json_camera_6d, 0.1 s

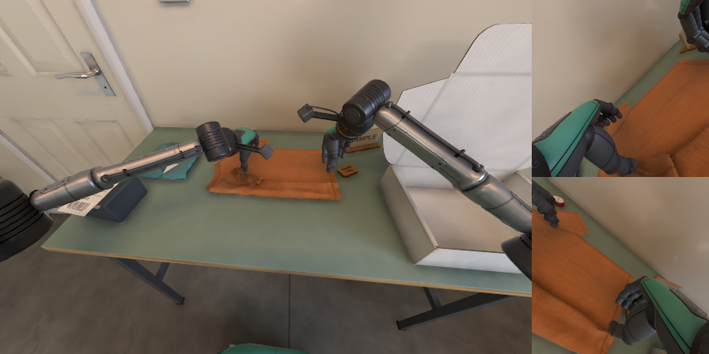R 175 -38 536, 2 80 60, 11 -60 79, 30, tips 15 24 124, 21 69 125, 4 69 125, -13 70 122, -28 72 109. L -49 -66 590, 6 46 89, -27 86 -43, 75, tips 15 -2 124, 21 -92 126, 4 -92 125, -13 -92 122, -28 -93 108. Base. Head 7 33. Camera 426, -2 -71 -71
{"right": {"position": [0.175, -0.038, 0.536], "rotation": [-0.994, -0.051, 0.095, 0.106, -0.598, 0.794], "gripper": 0.030, "thumb": [0.015, 0.024, 0.124], "index": [0.021, 0.069, 0.125], "middle": [0.004, 0.069, 0.125], "ring": [-0.013, 0.070, 0.122], "little": [-0.028, 0.072, 0.109]}, "left": {"position": [-0.049, -0.066, 0.590], "rotation": [0.961, 0.212, -0.175, -0.268, 0.863, -0.429], "gripper": 0.075, "thumb": [0.015, -0.002, 0.124], "index": [0.021, -0.092, 0.126], "middle": [0.004, -0.092, 0.125], "ring": [-0.013, -0.092, 0.122], "little": [-0.028, -0.093, 0.108]}, "base": [0.000, 0.000, 0.000], "head": [0.114, 0.580]}

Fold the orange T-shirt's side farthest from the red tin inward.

{"right": {"position": [0.175, -0.038, 0.536], "rotation": [-0.994, -0.051, 0.095, 0.106, -0.598, 0.794], "gripper": 0.030, "thumb": [0.015, 0.024, 0.124], "index": [0.021, 0.069, 0.125], "middle": [0.004, 0.070, 0.125], "ring": [-0.013, 0.070, 0.122], "little": [-0.028, 0.072, 0.109]}, "left": {"position": [-0.050, -0.067, 0.586], "rotation": [0.961, 0.212, -0.175, -0.268, 0.863, -0.429], "gripper": 0.068, "thumb": [0.015, -0.008, 0.124], "index": [0.021, -0.087, 0.126], "middle": [0.004, -0.086, 0.125], "ring": [-0.013, -0.087, 0.122], "little": [-0.028, -0.088, 0.110]}, "base": [0.000, 0.000, 0.000], "head": [0.114, 0.580]}
